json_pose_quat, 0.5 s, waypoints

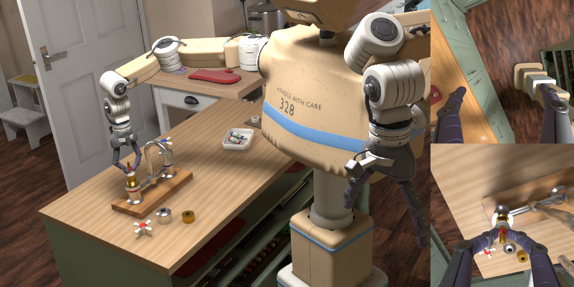R 362 -576 160, 1 0 -100, -100 2 -1, 8, tips 0 -12 145, 0 13 145. L 366 456 483, 2 0 -100, 0 -100 0, 126, tips 0 75 146, 0 -74 147. Base. Camera 968 905 1015, -49 -75 -45, -81 58 -10
{"right": {"position": [0.362, -0.576, 0.160], "rotation": [0.001, -0.701, 0.714, -0.003], "gripper": 0.008, "thumb": [0.000, -0.012, 0.145], "index": [0.000, 0.013, 0.145]}, "left": {"position": [0.366, 0.456, 0.483], "rotation": [0.000, -1.000, 0.000, -0.012], "gripper": 0.126, "thumb": [0.000, 0.075, 0.146], "index": [0.000, -0.074, 0.147]}, "base": [0.000, 0.000, 0.000]}

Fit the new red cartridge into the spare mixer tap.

{"right": {"position": [0.360, -0.577, 0.153], "rotation": [-0.001, -0.675, 0.738, 0.003], "gripper": 0.000, "thumb": [0.000, 0.018, 0.127], "index": [0.000, -0.030, 0.115]}}
